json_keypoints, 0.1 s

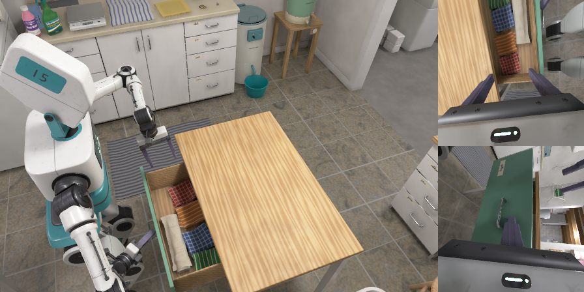R 248 -174 718, 70 64 -31, 41 0 91, 0. L 377 61 903, 17 -14 -98, -98 0 -18, 100. Base. Camera 290 -924 2077, 23 63 -75, 94 -33 1
{"right": {"points": [164.1, -251.6, 755.3, 243.8, -174.4, 708.7, 252.0, -174.4, 726.9]}, "left": {"points": [356.3, 77.6, 1020.5, 318.3, 61.2, 892.9, 436.3, 61.1, 914.1]}, "base": [0.0, 0.0, 0.000]}

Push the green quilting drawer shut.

{"right": {"points": [200.0, -250.7, 754.9, 280.8, -174.4, 708.6, 288.9, -174.5, 727.0]}, "left": {"points": [357.3, 77.6, 1020.1, 319.1, 61.2, 892.6, 437.1, 61.1, 913.6]}}
